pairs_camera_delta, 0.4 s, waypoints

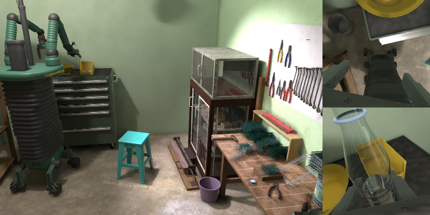R -910 -553 2868, 9 22 97, 99 3 -10, 55. L -1220 -517 2763, 2 94 33, 95 9 -30, 110. Base. Camera 1021, 0 -94 -34

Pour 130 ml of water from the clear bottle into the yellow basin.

R: position x=+2 y=+0 z=-3 rotation rx=+0.1 ry=-0.1 rz=+0.1 grip=-2 | L: position x=+2 y=+0 z=-2 rotation rx=+0.1 ry=+0.0 rz=+0.1 | base forward=+3 left=+1 turn_left=+0.0
